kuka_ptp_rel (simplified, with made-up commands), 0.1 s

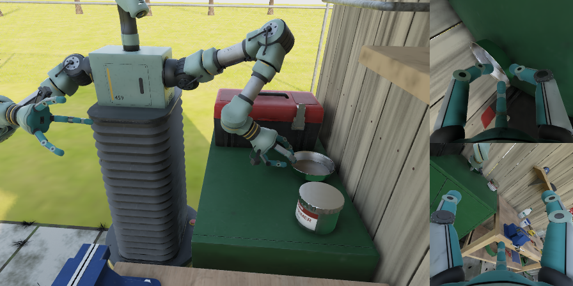R joints 44 46 -32 124 124 -51 54, 431 -47 208, 13 99 -7, 94 -10 31, 142, tips 0 -82 147, 71 41 147, -71 41 147. L joints -31 124 -9 132 -157 105 -55, 295 594 52, -2 80 -60, 1 -60 -80, 33, tips 0 25 147, 21 -12 147, -21 -12 147. Torso joints 334. Camera 1097 408 543, -87 -7 -48, -8 100 1

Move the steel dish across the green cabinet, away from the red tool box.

R: PTP_REL {A1 0.03, A2 0.00, A3 -0.01, A4 0.03, A5 -0.04, A6 0.02, A7 0.06}
L: PTP_REL {A1 0.02, A2 0.11, A3 -0.50, A4 0.20, A5 -0.49, A6 -0.58, A7 0.81}
L: GRIP(33.4)
